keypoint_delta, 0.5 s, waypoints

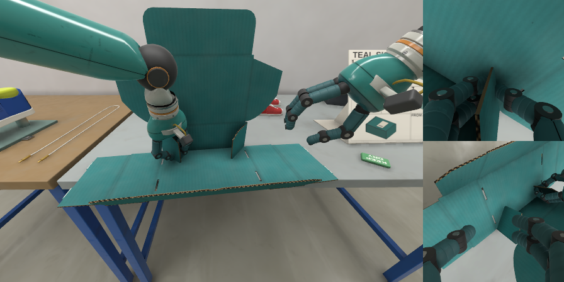R 182 143 277, -53 81 26, -81 -57 13, 46, tips 0 -32 145, 12 31 147, -12 31 147. L -104 260 351, -4 96 27, -76 14 -63, 0, tips 0 9 143, 12 -8 144, -12 -5 145. Base. Head 0 32. Camera 1060, 0 52 85, 100 0 0

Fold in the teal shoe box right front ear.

R522517441497503484499496510t500500500i500500500m500500500 L504516497496500495504499501t500491497i500507499m500505498 B500500500
